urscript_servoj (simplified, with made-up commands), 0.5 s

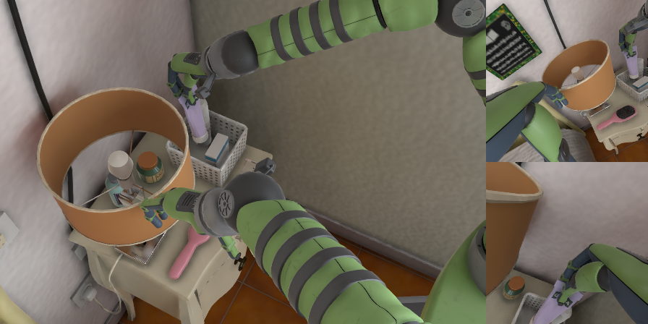R joints -7 39 3 85 -74 30 68, 803 -184 250, 14 -3 -99, 98 -15 14, 0, tips 14 31 146, 24 46 144, 7 46 145. L joints -20 11 2 111 -52 39 52, 586 134 365, 0 0 -100, -100 0 0, 118, tips 15 27 141, 23 -110 144, 6 -110 144. Torso joints 362. Camera 344 423 1161, 25 -47 -84, -89 -46 -1
right: servoj([-0.1274, 0.6890, 0.0539, 1.4917, -1.2937, 0.5198, 1.1935])
right: rq_move(254)
right: set_thumb([0.014, 0.031, 0.146])
right: set_index([0.024, 0.046, 0.144])
right: set_middle([0.007, 0.046, 0.145])
left: servoj([-0.3529, 0.1937, 0.0420, 1.9419, -0.9001, 0.6767, 0.9051])
left: rq_move(0)
left: set_thumb([0.015, 0.027, 0.141])
left: set_index([0.023, -0.110, 0.144])
left: set_middle([0.006, -0.110, 0.144])
set_torso([0.362])

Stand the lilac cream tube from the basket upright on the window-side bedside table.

right: servoj([-0.0723, 0.8976, 0.1081, 1.1312, -1.1953, 0.5437, 0.9855])
right: rq_move(255)
right: set_thumb([0.015, 0.035, 0.146])
right: set_index([0.023, 0.044, 0.143])
right: set_middle([0.006, 0.042, 0.143])
